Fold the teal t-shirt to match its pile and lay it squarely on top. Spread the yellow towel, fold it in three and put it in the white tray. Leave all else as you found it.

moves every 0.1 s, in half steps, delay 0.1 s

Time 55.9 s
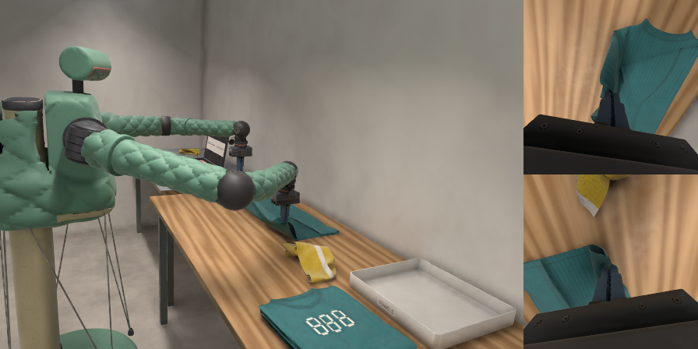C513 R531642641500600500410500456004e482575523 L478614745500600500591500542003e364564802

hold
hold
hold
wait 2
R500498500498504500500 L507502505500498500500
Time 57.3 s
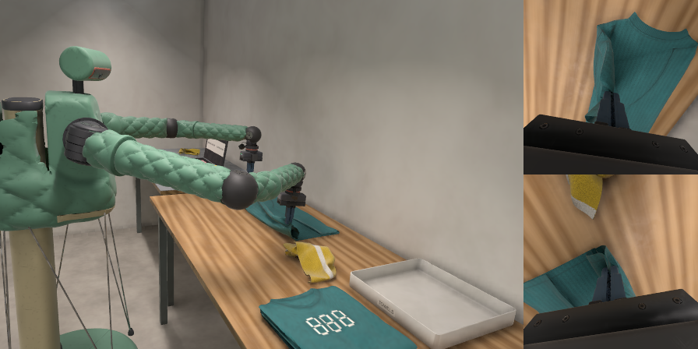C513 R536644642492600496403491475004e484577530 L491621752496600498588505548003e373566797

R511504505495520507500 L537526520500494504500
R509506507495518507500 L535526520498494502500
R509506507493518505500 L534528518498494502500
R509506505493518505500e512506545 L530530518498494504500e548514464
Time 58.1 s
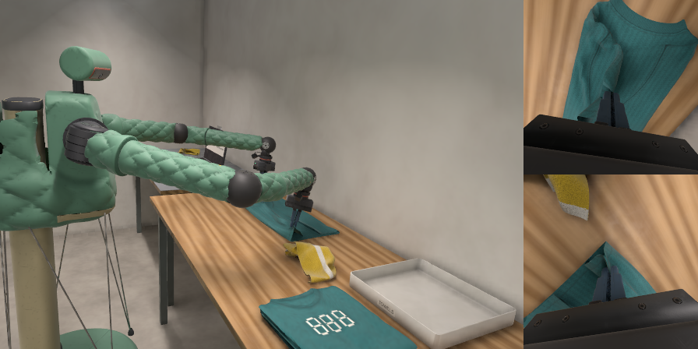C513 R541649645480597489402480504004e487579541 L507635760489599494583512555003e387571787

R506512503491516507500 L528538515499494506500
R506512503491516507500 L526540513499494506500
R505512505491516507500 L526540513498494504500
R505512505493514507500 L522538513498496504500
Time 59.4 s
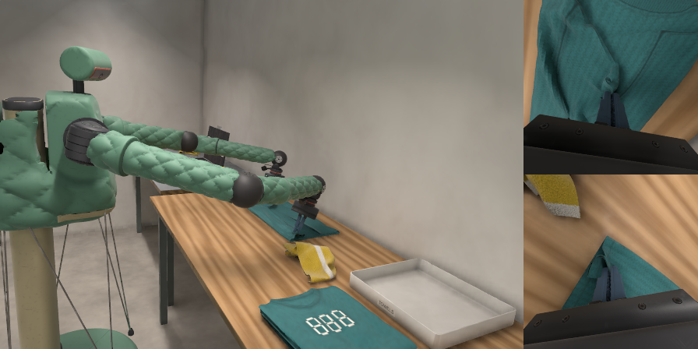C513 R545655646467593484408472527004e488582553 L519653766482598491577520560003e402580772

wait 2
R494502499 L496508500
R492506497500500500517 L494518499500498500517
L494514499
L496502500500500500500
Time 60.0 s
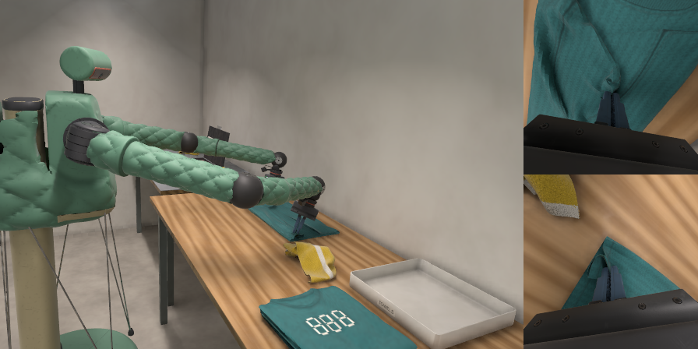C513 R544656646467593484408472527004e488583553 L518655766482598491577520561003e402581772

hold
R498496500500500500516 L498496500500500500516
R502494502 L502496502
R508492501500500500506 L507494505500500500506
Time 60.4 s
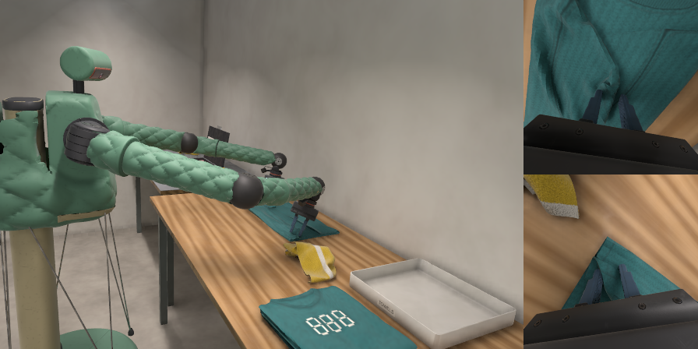C513 R544657646466593484408471527037e488583553 L518655766482598491577520561036e402581772

R514490498 L511492509
R520490498 L515490510
R522490497 L517488510
R520486498 L517484508500500500503
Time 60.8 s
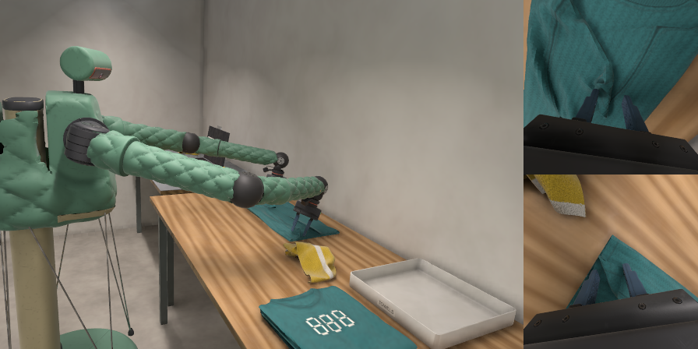C513 R548655646466593484408471527043e489583554 L522655767481598491577520561042e405581768

R518470498 L511468509e539488453
R514452498500500500508 L506448503500500498505e530476468
R508432499e507474527 L500430498
R504422498500500498507e506472519 L497424488500500500505
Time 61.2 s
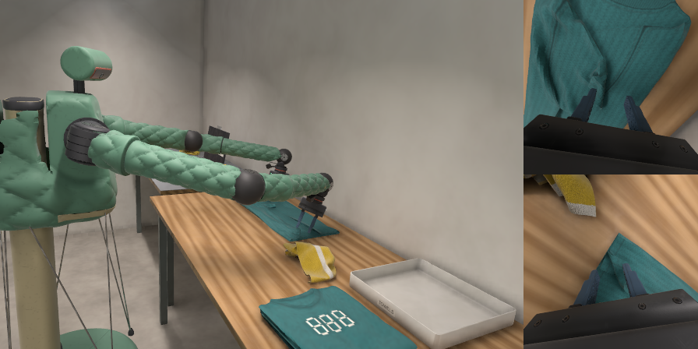C513 R552650645466593484408471527048e489580556 L525648769481598491577520561050e408576766

R500416496e508472519 L496418480
R494424497e506476517 L495424478
R494452501 L496452486
hold
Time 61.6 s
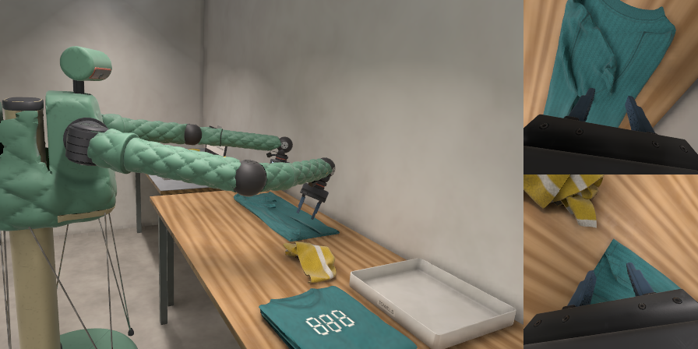C513 R553635644467593484408472527055e490572554 L525633766482598491577520561055e407569769

hold
R498498500
hold
hold
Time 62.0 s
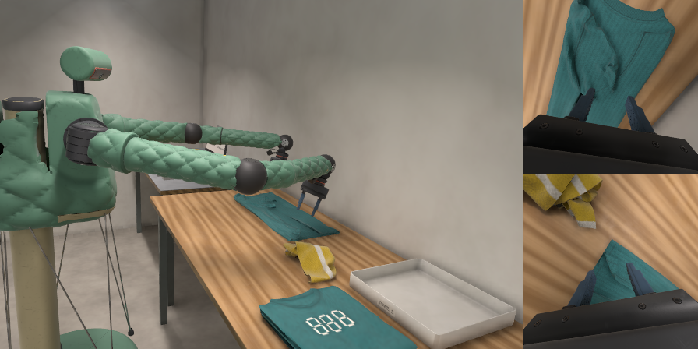C513 R553632645467593484408472527055e490571554 L525630765481598491577521561055e407568769

R494494501 L496494500
R494494501
hold
R498496500
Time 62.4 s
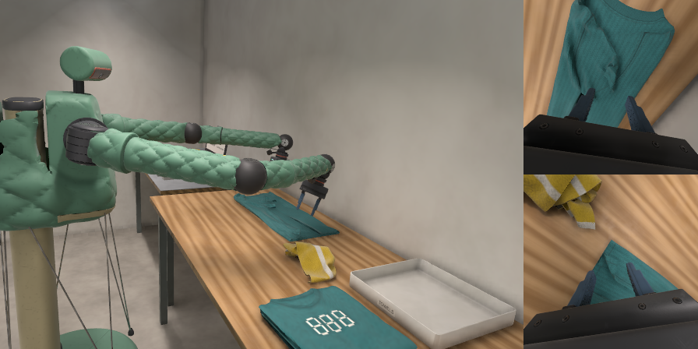C513 R552632645467593484408472527055e490571553 L525630765481598491577520561055e407568769

hold
hold
hold
R496496498 B500499501
L498498498 B500498501
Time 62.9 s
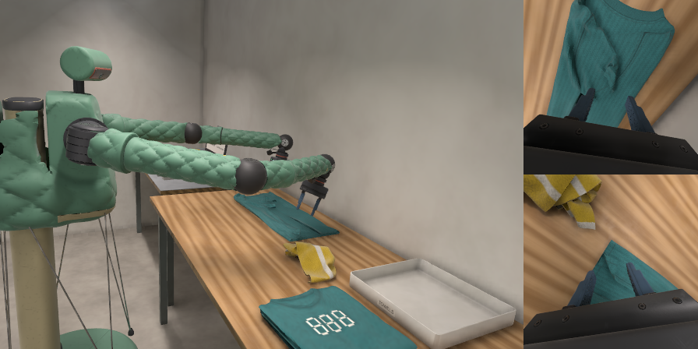C513 R552631645467593484408472527055e490571553 L525630765481598491577520561055e407568769

R496496497 B501497502
R494496497500502500500 L498496496500502500500 B501496503
R494498497 L498496498 B501495503
R491496495500502500500 L500496496500502498500 B501495504
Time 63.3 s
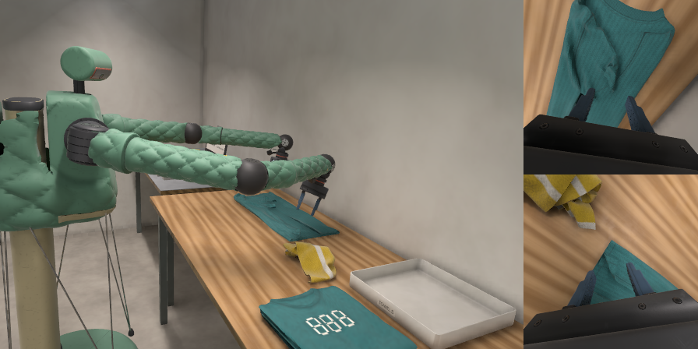C513 R552631644467593484408472527055e491571553 L525630764481598491577521561055e407568768

R491496495 L500496496 B501494505
R489496495498502500500 L498498496500502500500 B501493505
R489496493 L499498494500504500500 B501492506
R489498493500504500500 L501496494500504500500 B502491507
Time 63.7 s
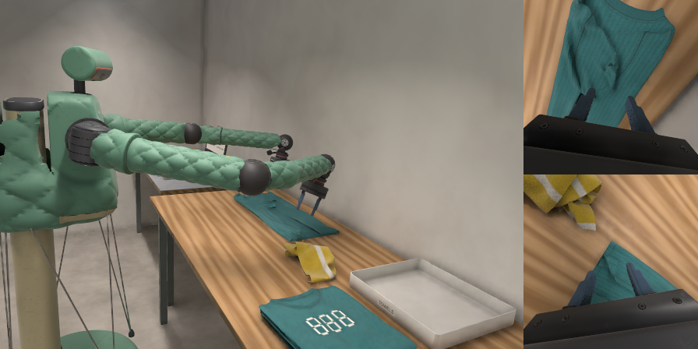C513 R552631644467593484408472527055e494571551 L525630764482598491577520561055e407568767

R487496494 L502496496 B502490508
R487496492500504500500 L501498494500502500500 B502489508
R487496490 L499498492500504500500 B502488508
R487496490500504500500 L501496492500504500500 B502488509
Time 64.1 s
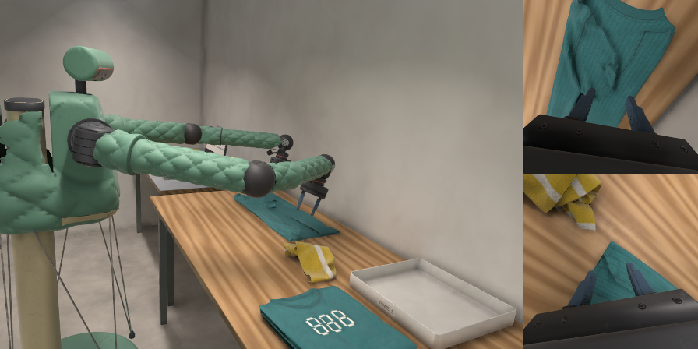C513 R552631644467593484408472528055e497572548 L525630764481598491577520561055e407568764

R485496490500504500500 L501496492500504500500 B502487510
R485496490500504500500 L501498494500504500500 B503487510
R486496488500504500500 L501498494500504500500 B503486510
R485496490500504500500 L503498492500504500500 B502486511
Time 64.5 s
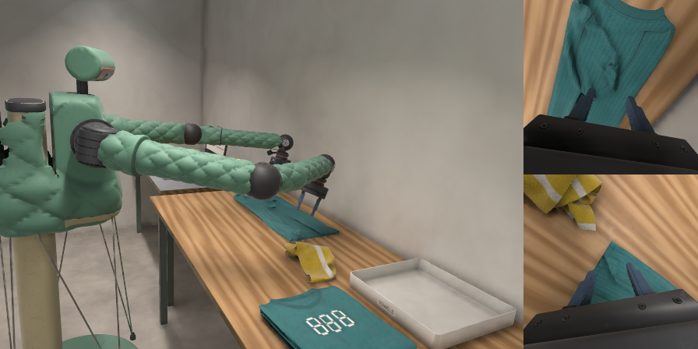C513 R552631644467593484408472527055e502572545 L525630764481598491577520560055e408568760

R484496488500504500500 L503496490500506498500 B502485511
R482494488500506500500 L501494492500506498500 B503485511
R484496486500506500500e500502502 L501496490500504500500 B503485512
R484498486500504500500 L503498490500504500500 B503484512
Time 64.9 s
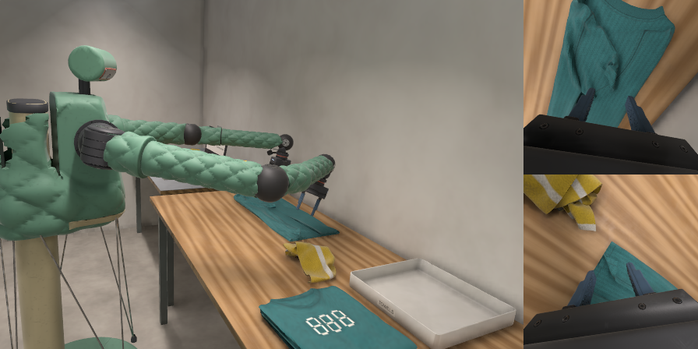C513 R552631644466593484408472528055e508573541 L525630764482598491577520560055e408568757

R482496486500504500500 L503498490500506500500 B503483513
R482496486500506500500 L505496489500506500500 B503483513
R480496486500506500500 L503498490500504500500 B503483512
R482496486500506500500 L503498490500504500500 B503483512
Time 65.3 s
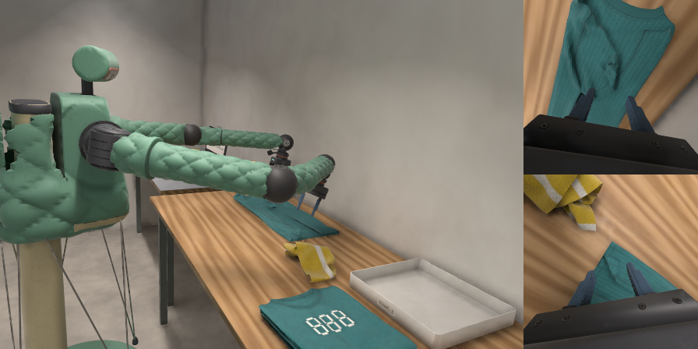C513 R552631644467593484408472528055e514572538 L526630764481598491577520560055e408568753

R482496486 L501498490500506500500 B503483513
R482496486500504500500 L501496490500506500500 B504483513
R482498486500506500500 L503496490500504498500 B504483513
R482498486500506500500 L505498489500504498500 B503483513
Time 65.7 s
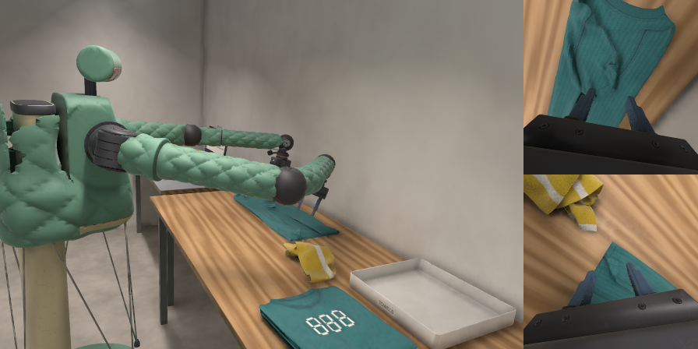C513 R552631643467593484408472528055e521573535 L526630763481598491577520560055e409568749

R482496484500506500500 L503498490500506500500 B503484512
R482494484 L503496488500506500500 B503484512
R482494488500504500500 L503496490500504500500 B503483513
R482496488500506500500 L503498492500504500500 B503483512
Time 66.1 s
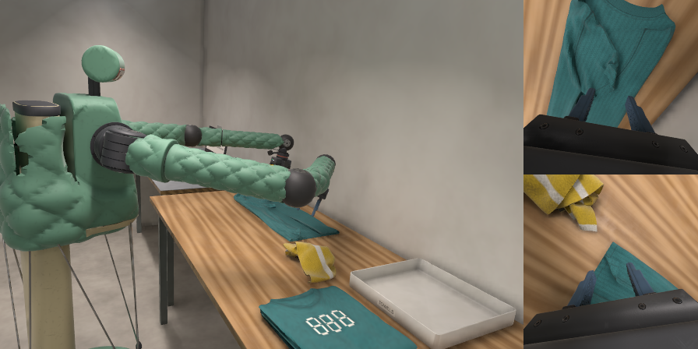C513 R552631643467593484408472527055e528573532 L526630763482598491577520560055e410568745

R484496486500506500500 L503498492500506500500 B503484512
R484498486500504502500 L503496490 B503485511
R483496490500504500500 L501496492500504500500 B502485511
R484496488500504500500e500500502 L501496492500504500500 B502487511
